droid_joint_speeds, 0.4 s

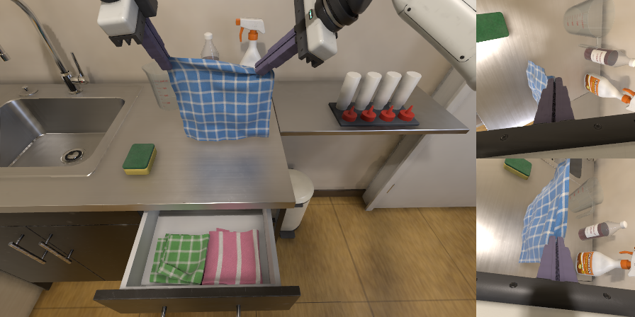R joints 86 29 -61 75 88 -71 124, 650 -54 1156, 41 57 -71, 87 0 50, 2. L joints 111 32 -93 75 92 -77 -47, 647 163 1169, 47 -14 -87, 88 1 47, 2. Torso joints 401. Base. Head 0 46. Camera 151 0 1371, 70 0 -72, 0 -100 0

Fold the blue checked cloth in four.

[-0.02, 0.05, -0.09, 0.05, 0.03, 0.09, 0.01, 0.98, -0.04, 0.02, -0.02, 0.05, -0.03, 0.05, 0.03, 1.00, 0.003, 0.000, 0.000, 0.000, 0.00, 0.00]
